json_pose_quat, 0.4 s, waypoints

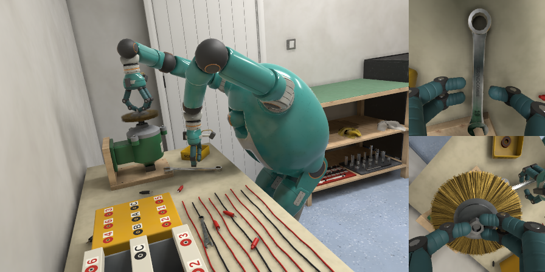R 550 0 1064, -1 -1 -100, -78 63 0, 11, tips 0 -16 129, 12 11 131, -12 12 131. L 379 96 836, 7 -3 -100, 38 93 0, 30, tips 0 25 130, 12 -23 131, -12 -23 131. Base. Camera 614 1166 1282, -25 -92 -29, -95 29 -12
{"right": {"position": [0.550, 0.000, 1.064], "rotation": [0.005, 0.431, -0.903, 0.001], "gripper": 0.011, "thumb": [0.000, -0.016, 0.129], "index": [0.012, 0.011, 0.131], "middle": [-0.012, 0.012, 0.131]}, "left": {"position": [0.379, 0.096, 0.836], "rotation": [0.038, 0.192, 0.981, -0.009], "gripper": 0.030, "thumb": [0.000, 0.025, 0.130], "index": [0.012, -0.023, 0.131], "middle": [-0.012, -0.023, 0.131]}, "base": [0.000, 0.000, 0.000]}

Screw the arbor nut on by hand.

{"right": {"position": [0.550, -0.001, 1.064], "rotation": [0.001, -0.028, -1.000, 0.003], "gripper": 0.000, "thumb": [0.000, -0.010, 0.126], "index": [0.012, 0.004, 0.127], "middle": [-0.012, 0.004, 0.127]}, "left": {"position": [0.380, 0.096, 0.836], "thumb": [0.000, 0.024, 0.130]}}
